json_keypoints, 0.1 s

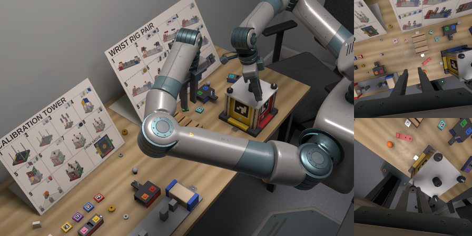R 395 -58 200, -26 -15 -95, 50 -87 0, 23. L 539 181 258, 0 0 -100, -11 -99 0, 34. Base. Camera -118 1027 1275, 45 -54 -71, -78 -62 -3
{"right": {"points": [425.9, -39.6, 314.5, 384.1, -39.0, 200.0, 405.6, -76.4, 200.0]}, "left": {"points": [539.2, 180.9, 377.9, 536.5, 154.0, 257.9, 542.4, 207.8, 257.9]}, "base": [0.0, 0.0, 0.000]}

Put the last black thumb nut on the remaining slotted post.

{"right": {"points": [426.1, -39.2, 307.0, 390.8, -48.3, 192.3, 400.9, -65.8, 192.3]}, "left": {"points": [539.2, 181.0, 377.9, 536.5, 154.1, 257.9, 542.5, 208.0, 257.9]}, "base": [0.0, -0.1, 0.000]}
